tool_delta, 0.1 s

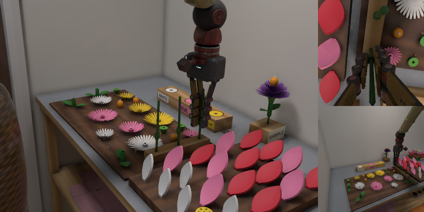R 124 399 905, -1 100 0, -69 0 72, 11. Camera 489, 1 37 93, 100 -3 0

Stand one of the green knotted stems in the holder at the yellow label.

R499501476500500500497
